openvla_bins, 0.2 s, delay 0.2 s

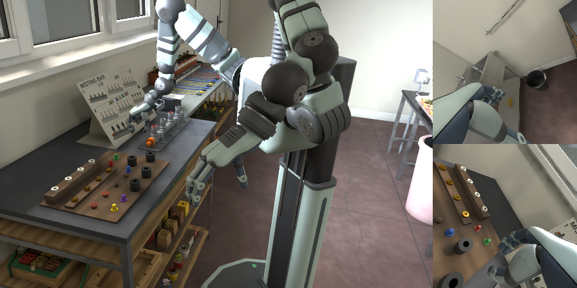R -295 -54 1306, -6 90 43, -100 -5 -4, 31, tips 13 18 104, 20 61 105, 5 61 105, -8 34 56. L 4 76 580, -5 90 43, 91 -14 40, 81, tips 13 10 103, 18 -89 104, 3 -89 105, -11 -90 102. Base. Camera 662, 5 -90 -43

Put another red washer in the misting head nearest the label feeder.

120 148 98 127 113 122 101 128 128 128 128 128 128 128 128 128 128 128 128 128 128 128 128 128 128 255 128 128 128 128 128 128 128 128 128 128 128 128 128 128 128
